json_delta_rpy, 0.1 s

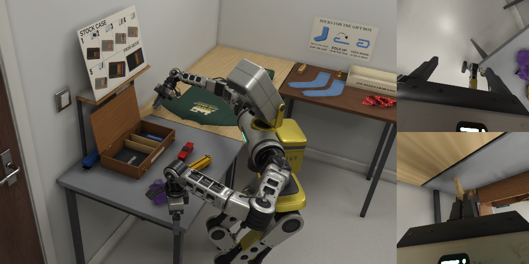R 438 -610 73, 58 42 -69, -59 81 0, 4. L 424 315 161, 0 0 -100, 0 -100 0, 110. Base. Camera 548 1336 1199, -15 -82 -55, -99 14 6

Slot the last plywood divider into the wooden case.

{"right": {"position": {"x": -7.5, "y": 4.9, "z": 4.3}, "rotation": {"roll": 0.0, "pitch": -0.1, "yaw": -0.5}, "grip": 0.00}}
